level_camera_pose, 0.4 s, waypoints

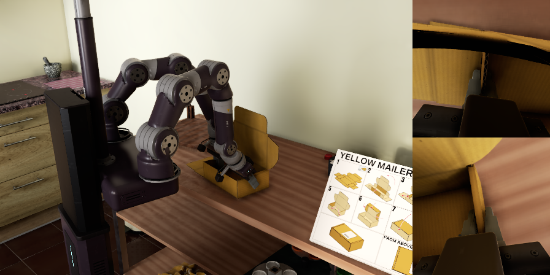R 150 805 1582, 46 83 33, 55 2 -83, 16. L 26 829 1762, 4 100 3, 53 0 -85, 7. Base. Camera 845, -1 36 93, 100 3 0
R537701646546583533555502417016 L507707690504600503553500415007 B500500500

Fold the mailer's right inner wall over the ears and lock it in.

R538702646546583531555501416007 L507708691505600503553500415006
